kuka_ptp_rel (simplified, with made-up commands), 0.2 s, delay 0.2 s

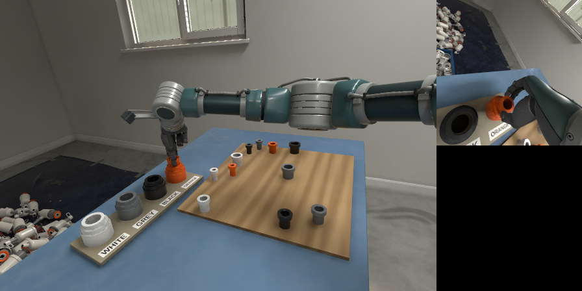R joints 71 46 -59 52 34 -79 68, 683 -497 85, 0 -1 -100, 44 -90 1, 32, tips 15 23 124, 24 70 125, 6 70 125, -10 43 56, -22 42 51. Torso joints 635. Base. Camera 376 124 406, 23 -89 -40, -97 -22 -9

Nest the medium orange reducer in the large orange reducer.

PTP_REL {A1 -0.21, A2 -0.06, A3 0.00, A4 -0.03, A5 -0.06, A6 0.16, A7 0.15}
GRIP(36.0)
SET_thumb({thumb_x -0.2, thumb_y -1.2, thumb_z 0.3})
SET_index({index_x 0.3, index_y 1.5, index_z 0.2})
SET_middle({middle_x 0.0, middle_y 1.7, middle_z 0.3})
